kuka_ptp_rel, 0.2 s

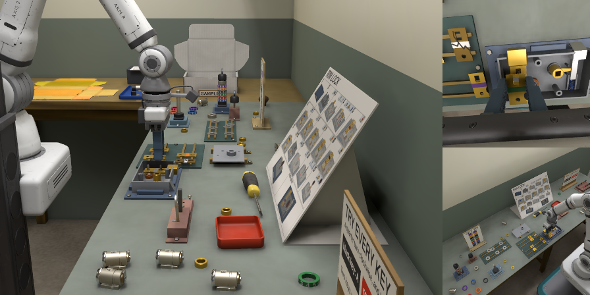R joints 97 17 131 1 32 -6, 15 -377 63, 1 0 -100, -100 2 -1, 27. Torso joints 438. Base. Camera -1219 -508 452, 96 -2 -29, -2 -100 0

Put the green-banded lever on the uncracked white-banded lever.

PTP_REL {A1 0.58, A2 0.69, A3 0.15, A4 0.04, A5 -0.87, A6 -0.62}
GRIP(0.0)
